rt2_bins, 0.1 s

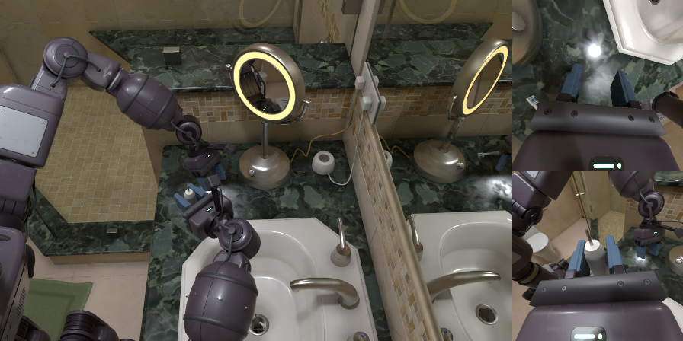R 552 231 307, -66 74 -14, 74 67 1, 28. L 593 447 89, 35 -39 -85, -55 -82 15, 49. Camera 672 -345 1087, 4 64 -77, 100 -5 1

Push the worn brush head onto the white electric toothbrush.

0 128 128 128 128 128 128 255 124 146 126 136 135 146 122
